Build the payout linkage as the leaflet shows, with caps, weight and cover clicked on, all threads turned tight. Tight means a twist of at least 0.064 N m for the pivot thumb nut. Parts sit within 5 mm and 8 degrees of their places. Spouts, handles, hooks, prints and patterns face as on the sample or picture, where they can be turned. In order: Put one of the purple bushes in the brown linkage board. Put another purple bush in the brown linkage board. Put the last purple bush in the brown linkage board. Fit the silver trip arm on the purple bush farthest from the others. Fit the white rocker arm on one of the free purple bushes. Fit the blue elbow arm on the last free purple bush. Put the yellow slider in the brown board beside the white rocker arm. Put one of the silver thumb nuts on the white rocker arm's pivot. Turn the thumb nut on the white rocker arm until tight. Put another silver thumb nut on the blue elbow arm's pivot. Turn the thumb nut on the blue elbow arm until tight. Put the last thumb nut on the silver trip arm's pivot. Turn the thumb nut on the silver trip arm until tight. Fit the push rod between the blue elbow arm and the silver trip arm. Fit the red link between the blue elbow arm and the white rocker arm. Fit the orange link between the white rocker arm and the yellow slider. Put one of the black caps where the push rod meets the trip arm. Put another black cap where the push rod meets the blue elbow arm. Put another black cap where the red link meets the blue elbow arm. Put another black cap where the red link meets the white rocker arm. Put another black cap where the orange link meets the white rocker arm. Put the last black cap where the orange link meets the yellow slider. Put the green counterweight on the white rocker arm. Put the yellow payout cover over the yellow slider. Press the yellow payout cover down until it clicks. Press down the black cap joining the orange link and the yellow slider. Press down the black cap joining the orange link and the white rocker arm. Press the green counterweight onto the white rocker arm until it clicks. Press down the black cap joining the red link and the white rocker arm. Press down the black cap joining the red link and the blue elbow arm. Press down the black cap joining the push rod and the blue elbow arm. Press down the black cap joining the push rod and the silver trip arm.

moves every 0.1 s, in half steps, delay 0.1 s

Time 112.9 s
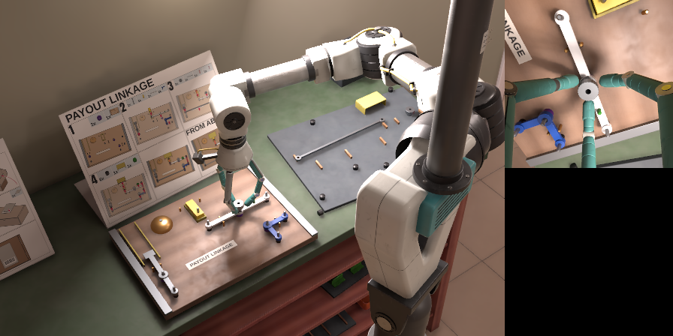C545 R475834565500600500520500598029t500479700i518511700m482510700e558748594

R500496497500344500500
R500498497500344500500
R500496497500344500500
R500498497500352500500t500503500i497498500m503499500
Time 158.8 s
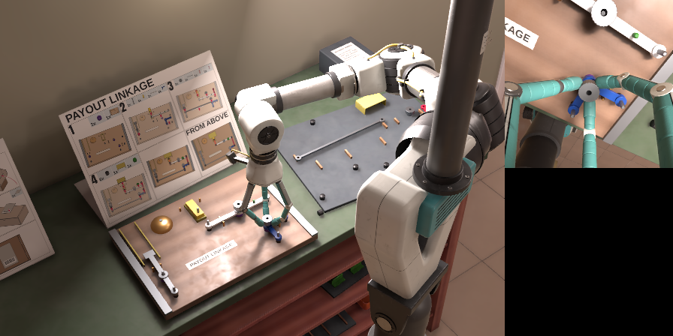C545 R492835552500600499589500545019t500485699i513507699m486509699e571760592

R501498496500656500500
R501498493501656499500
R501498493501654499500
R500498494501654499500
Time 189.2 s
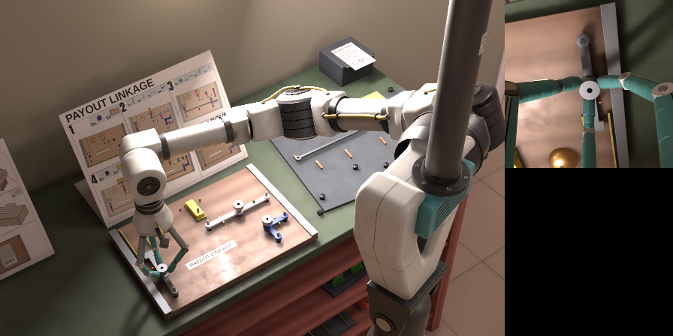C545 R433834517500600499401500512019t500484699i514509699m487508699e513759557

R501500496501638499500
R500500497501652499500
R500500497501656499500e507530484
R500500497501656499500i486491494m514494495
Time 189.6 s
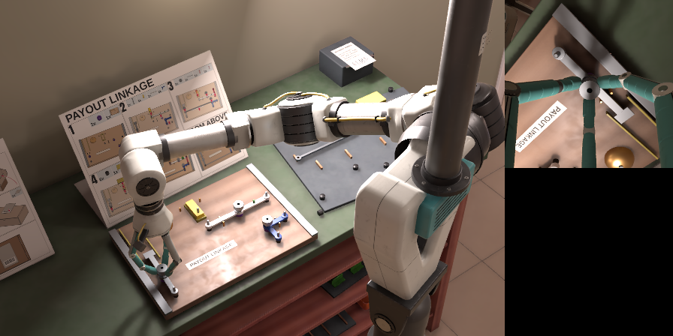C545 R434834517501600500434501575019t500484699i514509699m487508699e514762556

R500500497503656500500
R500500497503656500500e507530481
R500500497501656501500
R499500499500656500500
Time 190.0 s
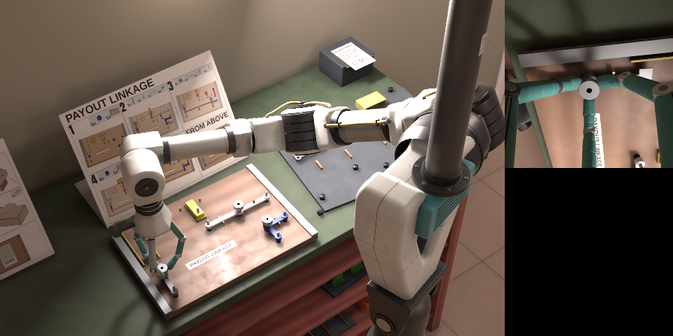C545 R433834517501600500517500599019t500484699i515508699m488508699e515767553

R499500499500656500500e504518487
R499500499501656499500e501510490
R499500499501656499500e500500497
R499500499501656499500i486493495
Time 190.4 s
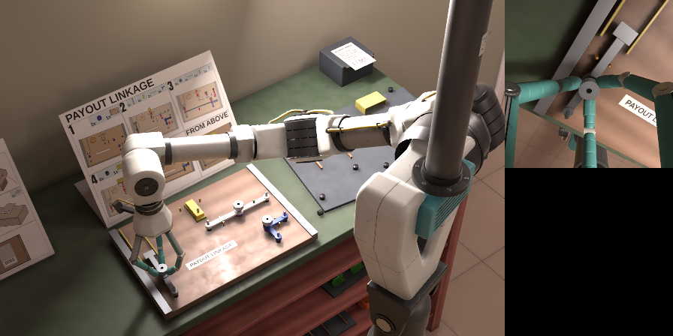C545 R433834516500600499587500550019t500484699i514508699m487508699e516771551

R500500500501656499500e500498500
R500500500501656499500
R500500500503656500500e500498503
R500500500503656500500e500498503
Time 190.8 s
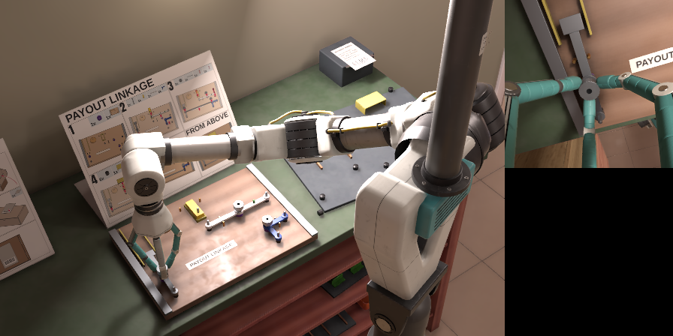C545 R433834517500600499597500475019t500484699i514508699m487508699e516771550

R501500499500656500500e499496504
R501500499500656500500e500498503
R501500499500656500500
R501500499501656499500e499496501
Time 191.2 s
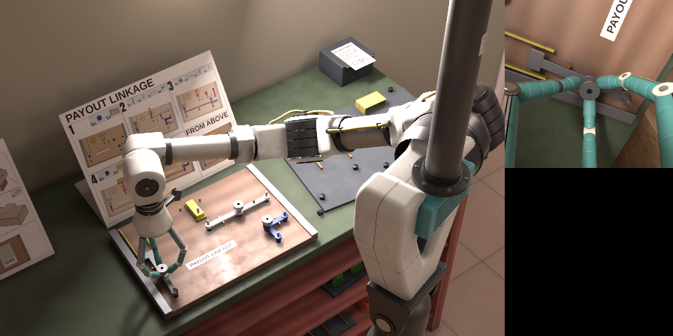C545 R433834517499600500532500405019t500484699i514508699m487508699e516771551

R501500499500656500500i486492495m513492495
R501500499500648500500
R501500499500608500500
hold
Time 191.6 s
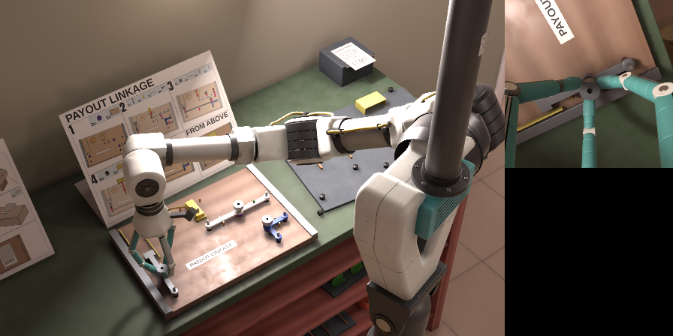C545 R433834517499600500448500414019t500484699i514509699m487508699e516772550

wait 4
Rt500504499i493496498m507496498
Rt500501500i500500501m500500501
Rt500499500i501500500m499500500
Rt500498500i501500500m499501500
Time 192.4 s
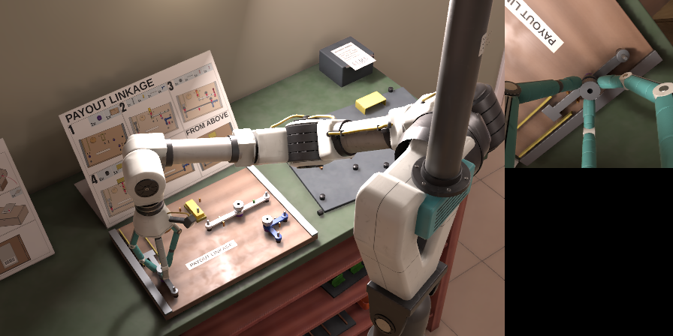C545 R433834517500600500435500424020t500484699i515510700m486509700e516773549

Rt500497500i501501499m498501499
hold
Ri501501500
Ri501500500m498501500
R500498497500474500500t500499500
R501498496500428500500
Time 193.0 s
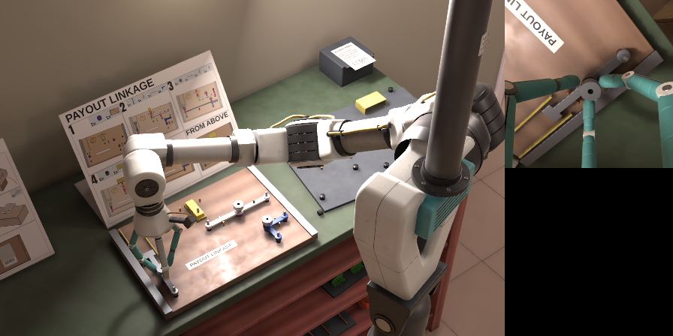C545 R433834517500600500435500424026t500481699i517511699m484510699e516773549

R501498496501382499500
R501498496501356499500t500499500
R500498497500348500500
R500498497500346500500
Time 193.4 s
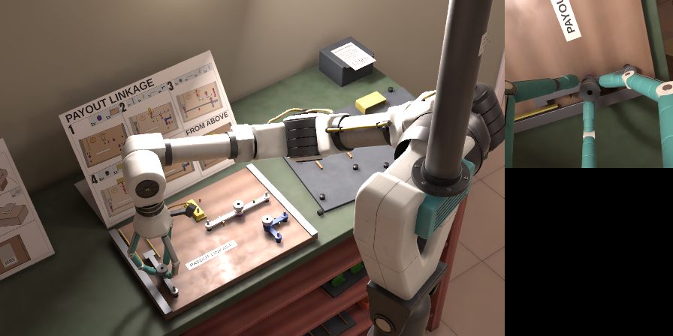C545 R433834517500600501482501402028t500480699i518511699m482511699e515770552

R500498497500344500500
R500498497500344500500
R500498497500344500500e495476511
R500498497500344500500
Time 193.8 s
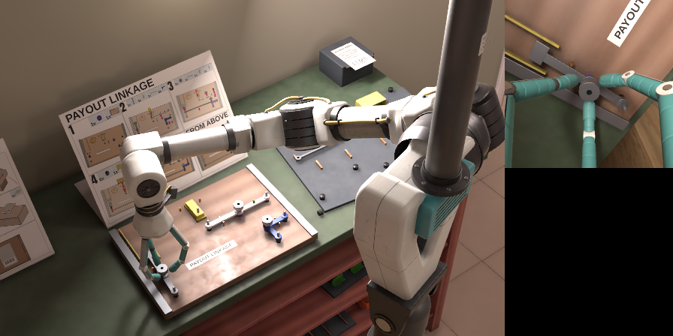C545 R433834517500600501564501423029t500479699i518511699m482511699e514764555

R503498497500344500500
R501498499500344500500
R501498499500344500500
R500498497500344500500
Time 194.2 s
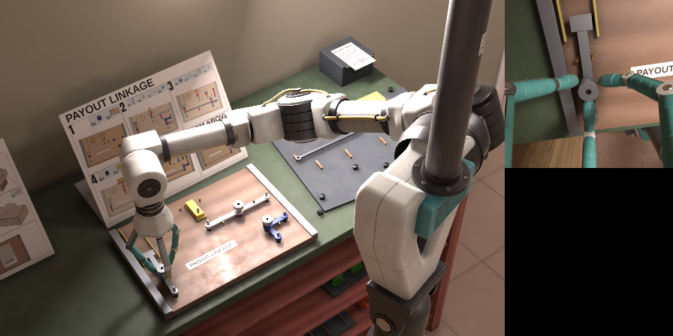C545 R433834517499600500600501501029t500479699i518511699m482511699e513760557

R500498497500344500500
R500498497500344500500e496484504
R500498497500344500500
R500498497499344499500
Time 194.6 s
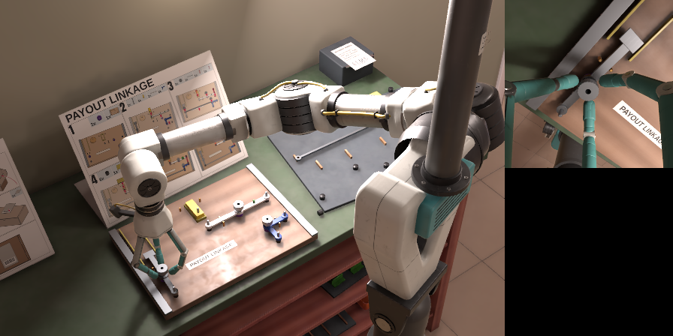C545 R433834517500600500571500571029t500479699i518511699m482511699e512756558

R501498499500344500500
R500498497500344500500
R500498497500344500500
R500498497500344500500
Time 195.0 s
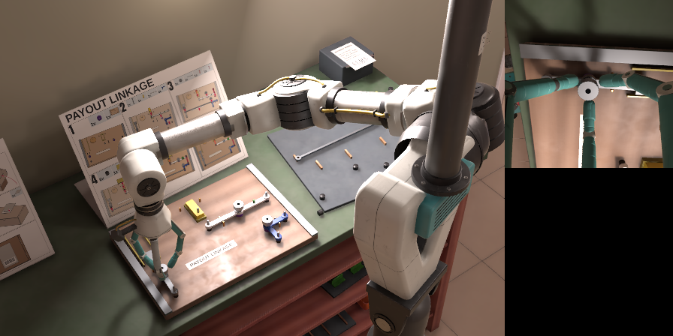C545 R433834517500600500479500598029t500479699i518511699m482511699e512753559

R500498497500344500500
R500498497500344500500e497492500
R501498499500370500500t500504500i497497500m504497500
R500498497500418500500
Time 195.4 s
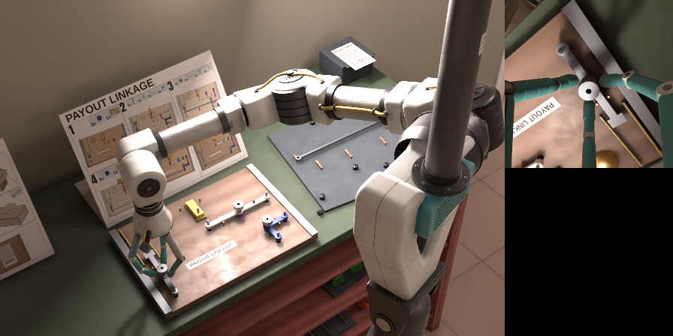C545 R433834517500600500411500546029t500479699i518511699m482511699e511750559

Rt500504500i496498500m504498500
Rt500500501i501500500m504498500
Rt500501500i498499500m502499500
Rt500505498i493496498m506496498
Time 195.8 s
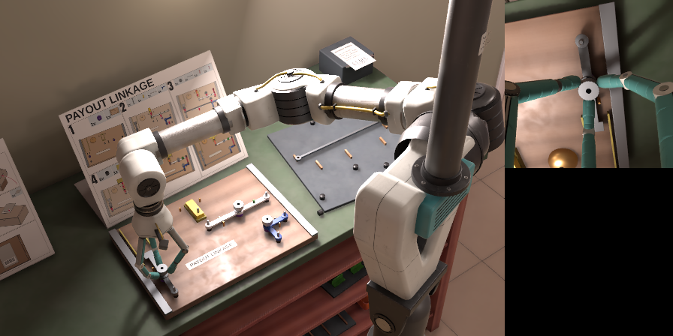C545 R433834517500600500401500511022t500482700i516509700m486508700e510749559

Rt500509497i489493496m509495496
hold
R501498499500526500500t500507498i491494497
R503498497500572500500
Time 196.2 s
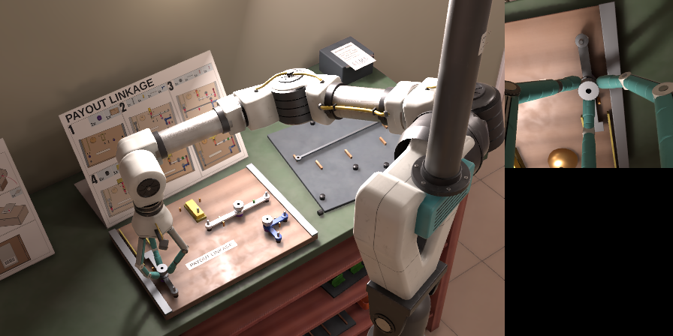C545 R433834517500600500401500512020t500483699i514509699m487508699e510749559

R503498497500618500500
R503498497500644500500m508494497
R500498497500654500500
R500498497500656500500t500508497i488493496m510493496
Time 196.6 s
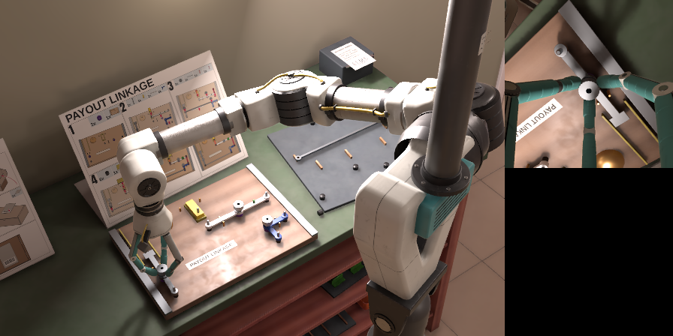C545 R433834517500600500427500568020t500483699i515508699m487508699e511751559

R500498497500656500500t500510497i487492495m511492496
R500498497500656500500m512492495e505522494
R500498497500656500500t500510497
R500498497500656500500
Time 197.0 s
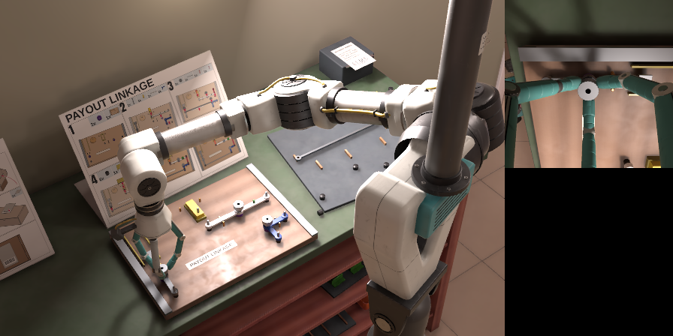C545 R433834517500600499506501600019t500483699i514508699m487507699e512753559

R500498497500656500500
R500498497500656500500
R500498497501656499500e504524490
R500498497501656499500
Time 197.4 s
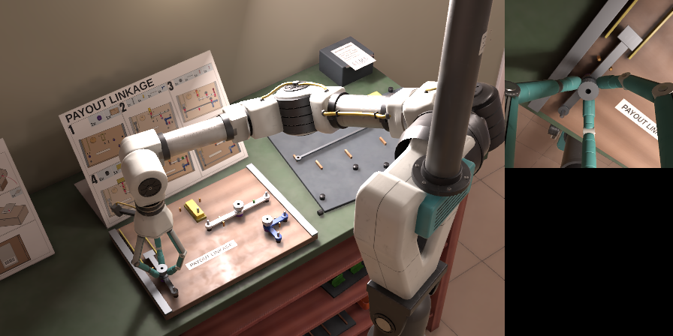C545 R433834517499600499581501559019t500484699i514508699m487507699e513757558

R500498497501656499500
R499498499500656500500
R499498499500656500500
R500498500500656500500e505528486
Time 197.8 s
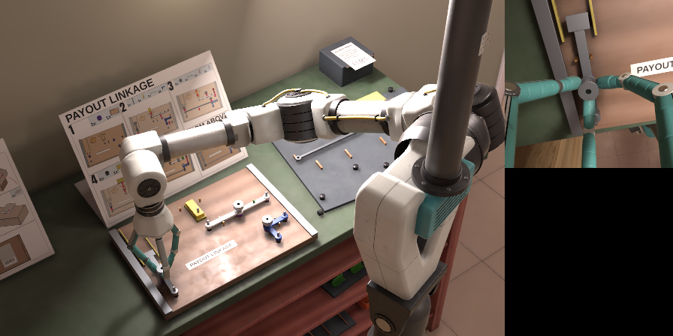C545 R433834517500600500597500475019t500484699i514509699m487508699e514761557

R500498500501656499500
R501498499501656499500i488490495m513491495
R501498499501656499500
R501498499501656499500e505532477
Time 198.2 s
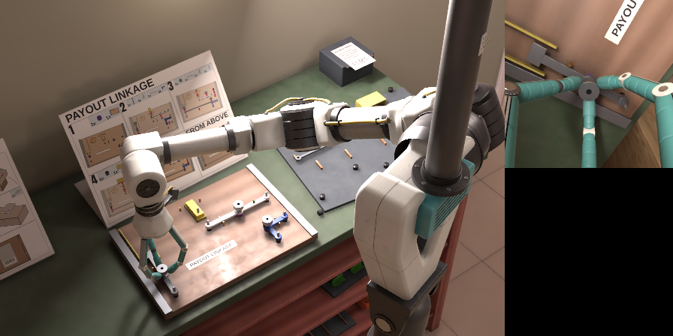C545 R433834517500600500542500409019t500484699i514509699m487508699e515765554

R501498499501656499500
R501498499501656499500
R501498499501630499500
R501498499501582501500
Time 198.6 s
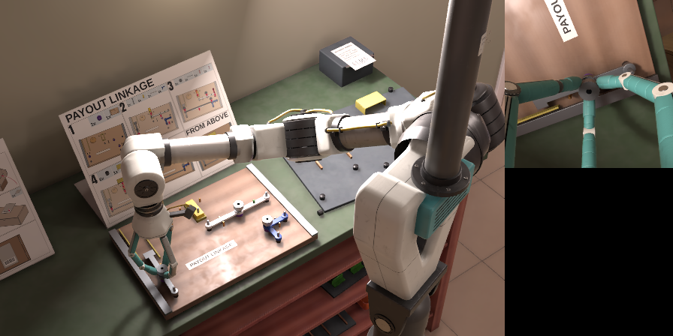C545 R433835517500600500456500410019t500484699i514508699m487508699e516770551

hold
hold
R501498499501502499500
hold
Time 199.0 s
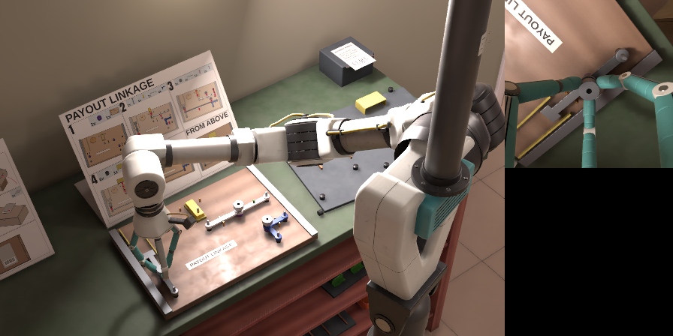C545 R433835517500600500435500424019t500484699i514508699m488508699e516773550

Rm511490495
hold
Rt500507498i490493497m508492497
Rt500502499i497498499m503498499
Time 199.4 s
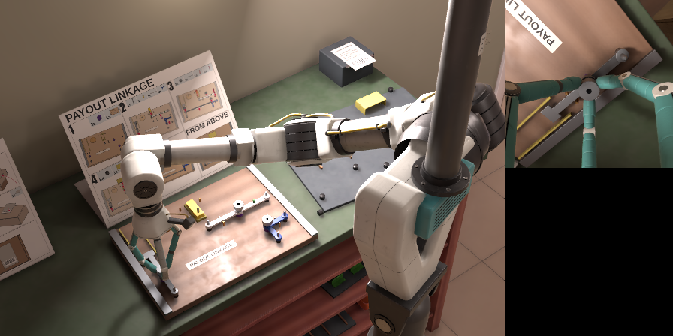C545 R433835517500600501435501424019t500484699i514508699m487508699e516772549

Rt500499500i501500500m500501500
Rt500499500i501500500m499501500
Rt500498500i501500500m498500500
Rt500498500i501500500m498500500
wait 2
R500498497500492500500
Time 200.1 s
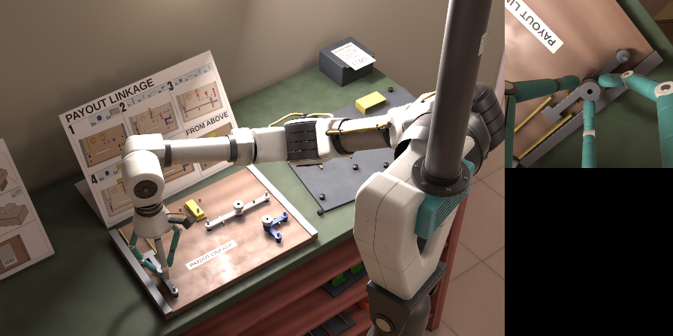C545 R433835517501600501435501424025t500481699i517510700m484510699e516772549

R500498497500452500500
R500498497500404500500m499501500
R501498499499366501500t500499501m498501500
R500498497499350501500i501501500
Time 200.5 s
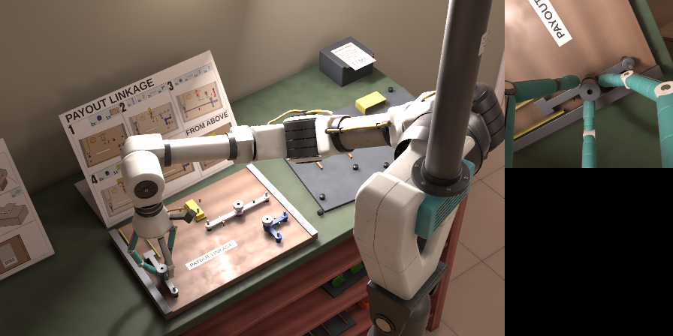C545 R433835517501600501453501412026t500481699i517510700m484510699e515771550

R501498496500346500500t500499500
R500498497500344500500e493472516
R501498499500344500500
R501498499500344500500
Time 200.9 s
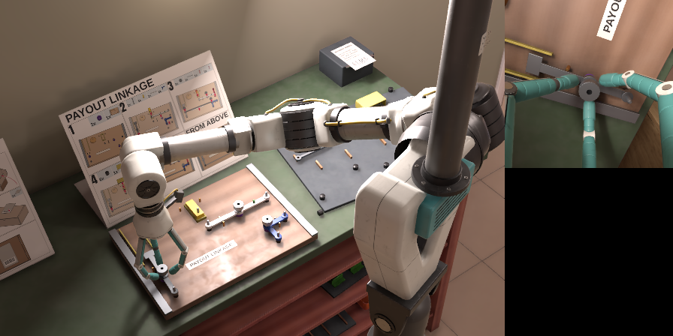C545 R433834517500600501546501411029t500480699i518511700m482511699e515766554

R500498497500344500500
R500498497500344500500
R500498497500344500500e495480509
R500498497500344500500
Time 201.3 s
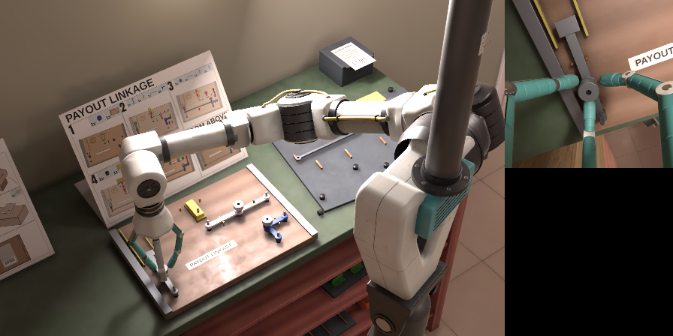C545 R433835517500600500595500469029t500479699i518511700m482511699e514761556

R503498497500344500500
R500498497500344500500
R500498497500344500500
R500498497500344500500
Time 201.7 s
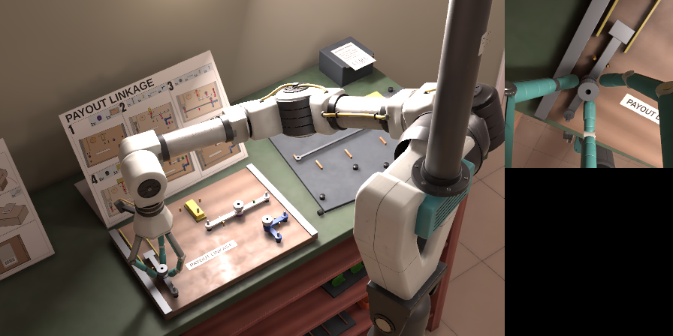C545 R433835517500600500578500563029t500479699i518511700m482511699e513758558

R500498497499344501500
R501498499500344500500
R501498499499344499500e496486502
R500498497500344500500
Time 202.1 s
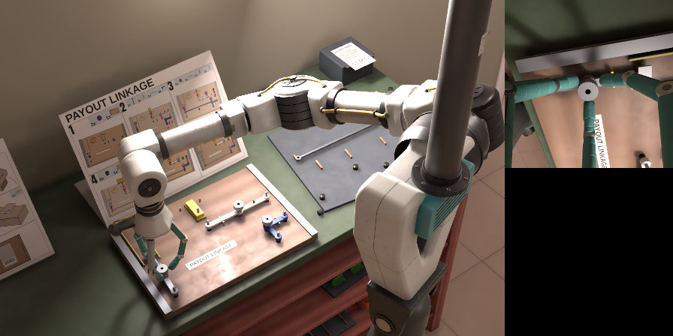C545 R433835517500600500501500600029t500479699i518511700m482511699e512753559

R500498497500344500500
R500498497500344500500
R500498497500344500500
R500498497500352500500t500502500i497498500m502498500
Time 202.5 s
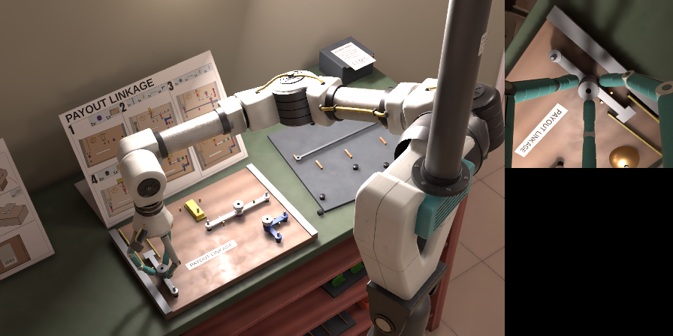C545 R433835517500600500423500564029t500479699i518511700m482511699e511751559

R500498497500394500500t500504500i495497500m504497500
R501498499500442500500t500504500i495497500m504497500
Rt500504500i495497500m504497500
Rt500501500i497497499m503499499
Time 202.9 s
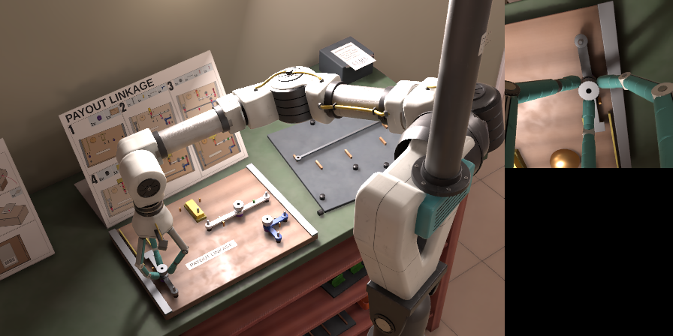C545 R433834517500600500401500512022t500483699i515509700m485508700e510749560

Rt500505498i491494496m508496497
Rt500509497i486491494m513493495
Rt500510497i485491494m514492495
R501498496500508500500
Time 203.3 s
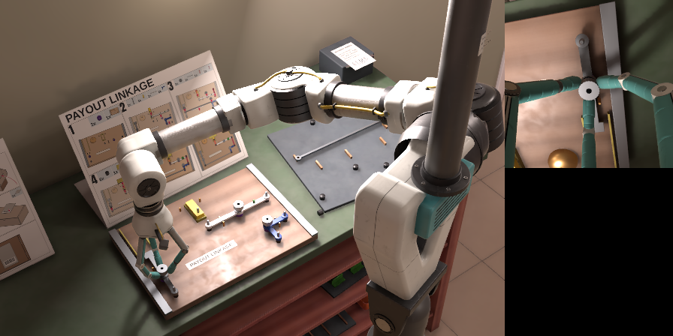C545 R433835517500600500401500512019t500484699i514508700m486508699e510749560

R501498496500548500500
R501498496500596500500t500509497e506518497
R500498497500634500500
R500498497500650500500
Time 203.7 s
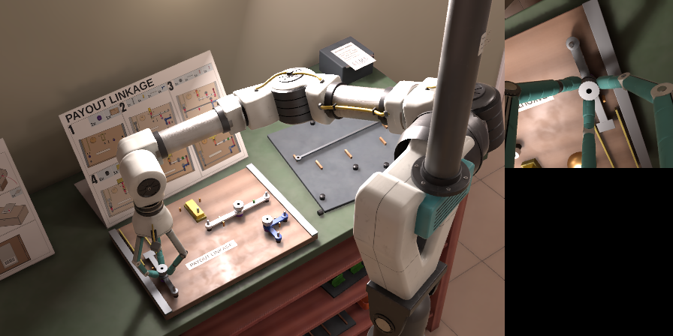C545 R433835517500600500409500541019t500484699i514508700m486508699e511749560

R500498497501654499500
R500498497501656499500
R500498497500656500500
R500498497500656500500
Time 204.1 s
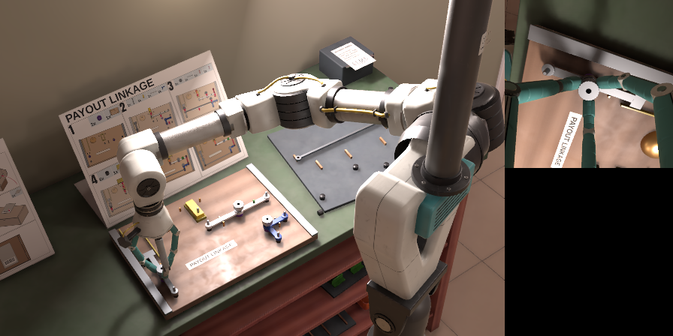C545 R433835517501600500462501593019t500484699i513508700m486508699e511752559

R500498497500656500500e507524496
R500498497500656500500
R500498497501656499500
R500498497501656499500
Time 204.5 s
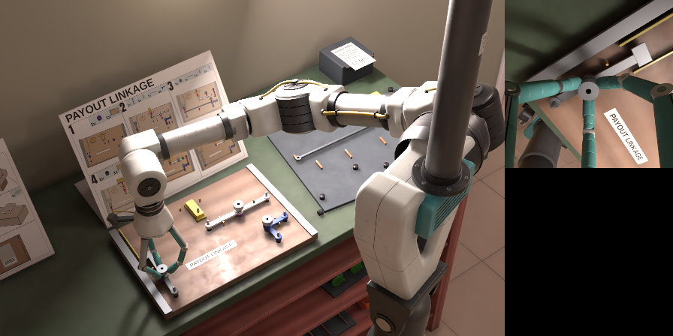C545 R433835517500600499557501582019t500484699i513508700m486508699e512756559

R500498497501656499500i488490495
R500498497503656500500
R500498497501656501500e507528490
R499498499501656501500
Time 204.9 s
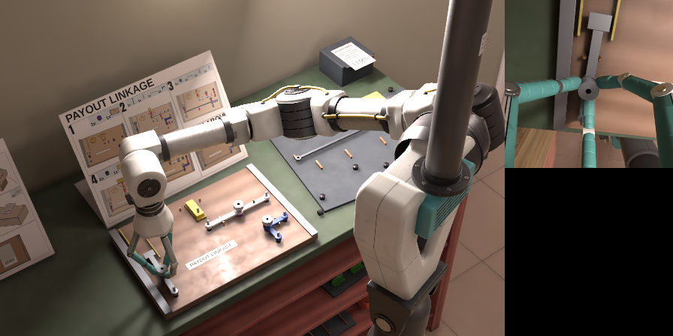C545 R433835517500600499598500519019t500484699i513508700m486508699e513759557

R500498500500656500500
R500498500501656499500
R500498500501656499500
R500500500501656499500e505530480
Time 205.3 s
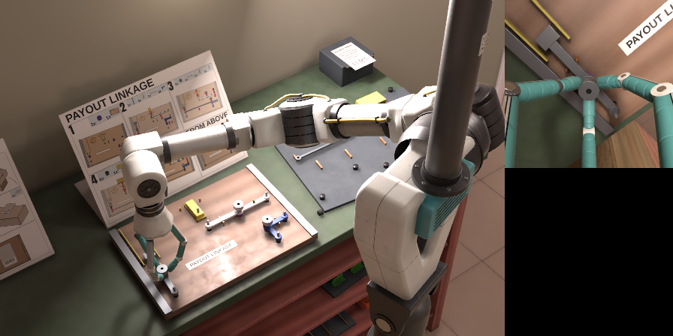C545 R433835517500600500569500428019t500484699i513508700m486508700e514763556

R500498500500656500500
R501498499500656500500
R501498499501656499500
R501500499501648499500
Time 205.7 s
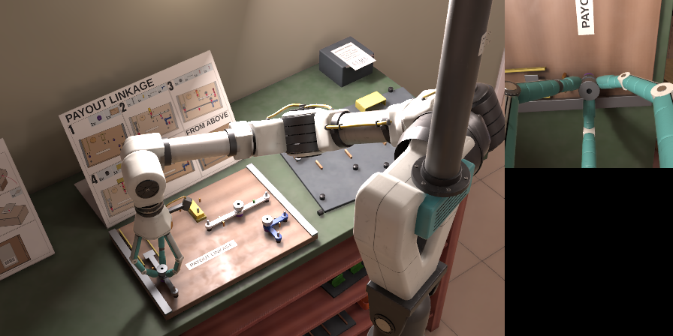C545 R433835517500600500488500401019t500484699i514508700m487508699e515768553

R501498499501608499500i486491494m514492494
hold
hold
hold
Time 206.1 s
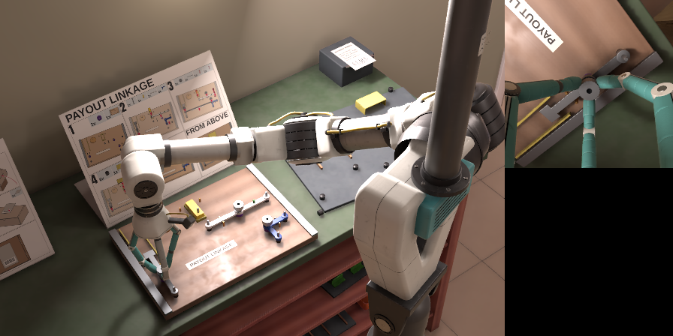C545 R433835517500600500436500423019t500484699i514508700m487508699e516772550

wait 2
Rt500504499i493495498m507496498
Rt500501500i500500501m500500501
Rt500499500i501500500m499500500
Rt500498500i501500500m499500500
R503500497500500500500t500497500i502501499m499501499
Rm499501499
